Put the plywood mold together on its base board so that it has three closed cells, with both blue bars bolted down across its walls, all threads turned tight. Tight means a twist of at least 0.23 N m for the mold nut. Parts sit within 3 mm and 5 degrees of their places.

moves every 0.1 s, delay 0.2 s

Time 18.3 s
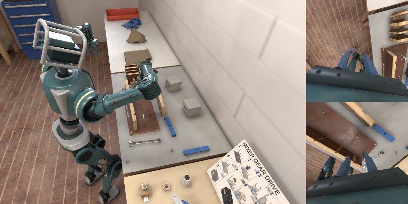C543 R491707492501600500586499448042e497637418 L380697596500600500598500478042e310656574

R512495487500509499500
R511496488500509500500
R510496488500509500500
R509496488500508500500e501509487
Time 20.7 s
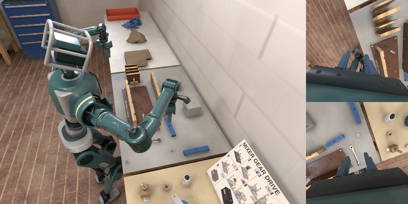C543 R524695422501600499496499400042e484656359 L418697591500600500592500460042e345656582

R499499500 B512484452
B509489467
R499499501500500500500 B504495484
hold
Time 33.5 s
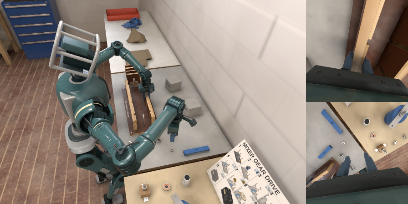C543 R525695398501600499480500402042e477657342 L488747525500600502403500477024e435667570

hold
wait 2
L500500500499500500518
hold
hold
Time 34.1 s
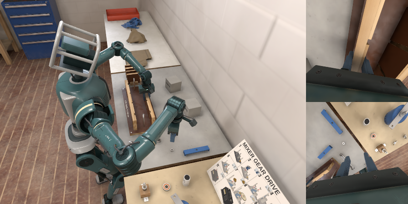C543 R525695398501600499480500402042e477657342 L488747525499600503403500477024e435667570

L499500500
hold
hold
L500496500
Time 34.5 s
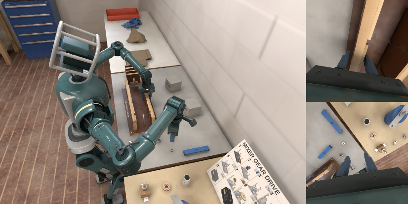C543 R525695398501600500480500402042e477657342 L488747525500600502403500477042e435667571

L500487500
L500475500
L500463500
L498462502501499500496
L497471506501497500500e492483503
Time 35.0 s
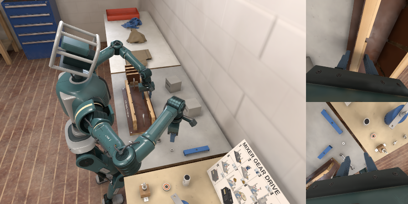C543 R525695398501600500480500402042e477657342 L488739525500600502403500477042e433662571

L494480515500492500500
L491484526500485500500
L485487538500477500500
L481490550500470500500
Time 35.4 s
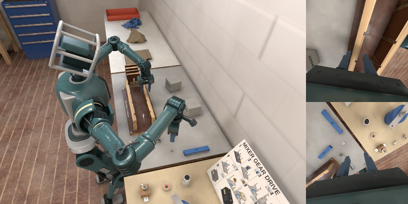C543 R525695398501600500480500402042e477656342 L486727529500600502405501468038e427657575

L478493558499466499500
L476495561500464499500e452501517
L476498561500464500500
L477499560500464500500
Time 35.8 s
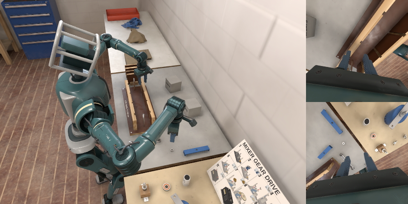C543 R525695398501600500480500402042e477656342 L477723551500600501429501430038e408658583

L477501560500465500500
L477502560500465499500
L478506558500466500500
L479510553500468500500
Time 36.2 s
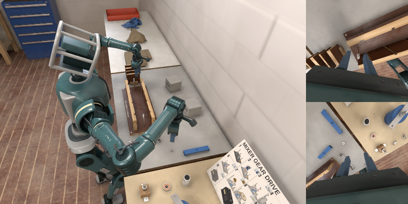C543 R525695398501600500480500402042e477656342 L466723577500600501475501403038e391662586

L484513542501475500500
L490515528501483500500e493502500
L495516515500491500500
L498517506
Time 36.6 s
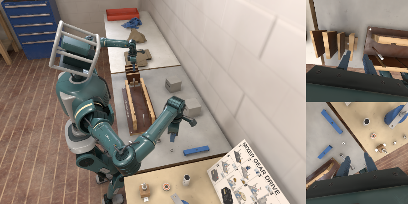C543 R525695398501600500480500402042e477656342 L458728597500600501518501402038e384665587

L499514501
L500507500501500500500
hold
hold
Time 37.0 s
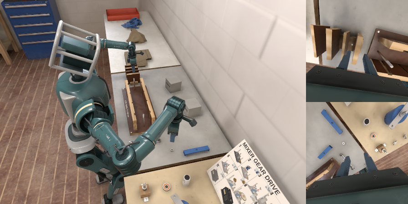C543 R525695398501600500480500402042e477656342 L457734600500600501523501403038e384666587

hold
hold
L499507500
L498514499499500500500
L497523499
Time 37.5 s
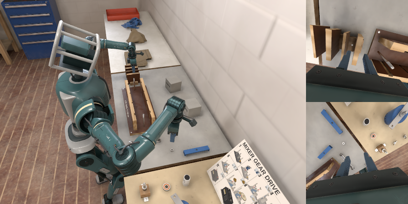C543 R525695398501600500480500402042e477656342 L457734600500600501523501403038e385666587

L499527500
L500524500
L500518500
L499510500500499500500
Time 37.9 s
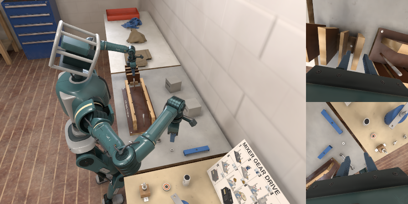C543 R525695398501600500480500402042e477656342 L456744600500600500523500403038e386669587

hold
hold
L500500500500500500462
hold
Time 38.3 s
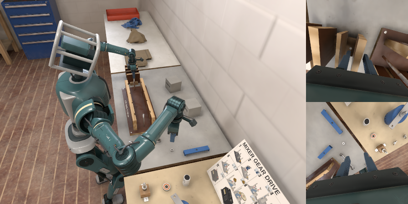C543 R525695398501600500480500402042e477656342 L456748600500600500524500403038e386669587

hold
hold
hold
hold
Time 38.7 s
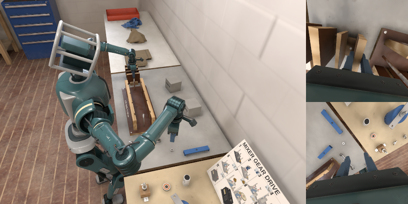C543 R525695398501600500480500402042e477656342 L456748600500600500524500403018e386669587

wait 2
L500492500
L500482500
L500469499
L500461498
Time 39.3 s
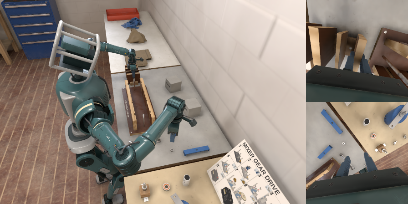C543 R525695398501600499480500402042e477656342 L456746600500600500524500403018e385669587

L500462496
L501469495e498490499
L501475493
L501478492
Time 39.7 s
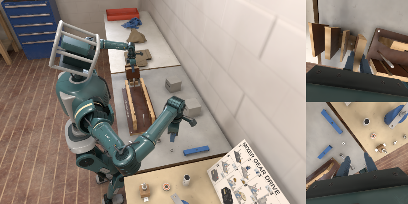C543 R525695398501600500480500402042e477656342 L456731599500600500524500403018e383665587

L501480490
L502480488
L503481485
L503482482
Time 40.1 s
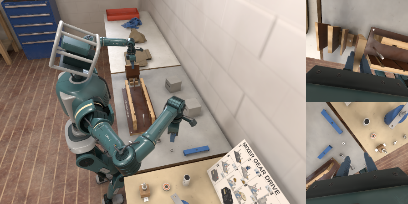C543 R525695398501600500480500402042e477656342 L457721595500600500524500403018e383663586

L504481477
L504479471
L506479463
L507481457501500500500
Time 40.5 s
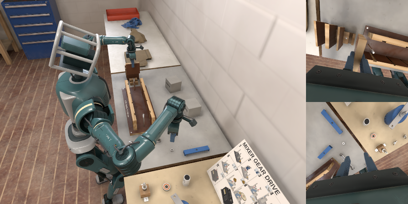C543 R525695398501600499480500402042e477656342 L458713586500600500524500403018e384661586

L506488460e513488498
L505496467e511490498
L503504476
L502509483
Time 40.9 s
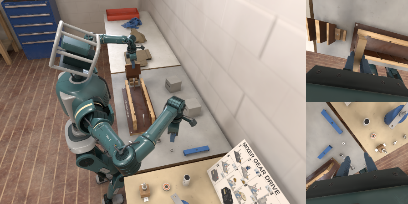C543 R525695398501600500480500402042e477656342 L461707569500600502524502403018e389656585

L502515489
L502519493
L501519496
L500516499
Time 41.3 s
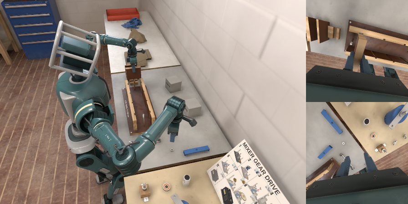C543 R525695398501600500480500402042e477656342 L462712563500600501524501403018e392657586

L500510500
L500504500
hold
hold
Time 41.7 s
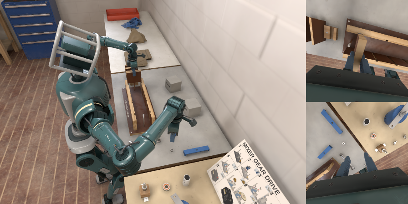C543 R525695398501600500480500402042e477656342 L463718562500600501524501403018e392659586

hold
L501502500
L501504500499501499500
L501505500
L500505500500500500500
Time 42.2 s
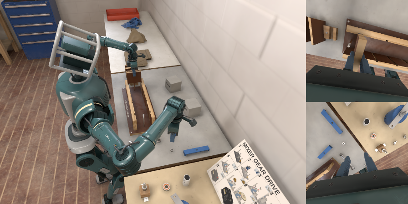C543 R525695398501600500480500402042e477656342 L463718562500600501524501403018e392659586

L500505500
L500505500
L500503500
hold
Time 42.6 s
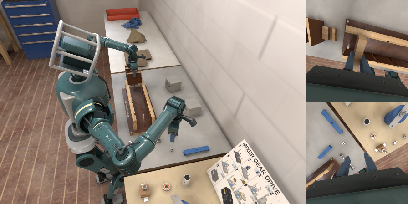C543 R525695398501600500480500402042e477656342 L463721562500600501524500403018e392660586

hold
L500506500
L500514500
L500524500
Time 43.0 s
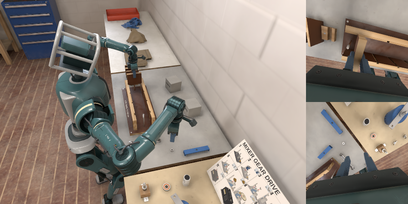C543 R525695398501600500480500402042e477656342 L463721562501600501524500403018e392660586

L500530500e505505500
L501533500
L501532500
L500528500
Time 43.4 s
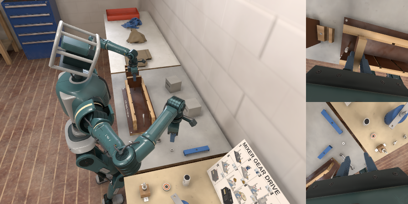C543 R525695398501600500480500402042e477656342 L463733562500600501523501403018e394663586

L500521500
L500514500
L500508500
L500503500
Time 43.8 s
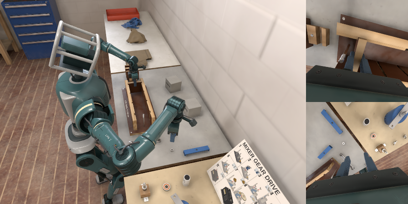C543 R525695398501600500480500402042e477656342 L463744562500600501523501403018e396666586

L500502500
hold
hold
L500502500500500499510
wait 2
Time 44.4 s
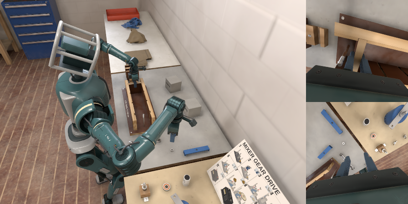C543 R525695398501600500480500402042e477656342 L463745562500600501523501403018e396666586

hold
L500495500
L500487500
L500474500
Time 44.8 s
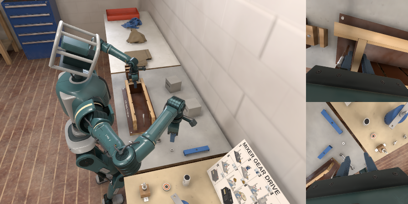C543 R525695398501600500480500402042e477656342 L463745562501600501523501403028e396666586

L500461500
L499460501e493486499
L499468502
L499477506
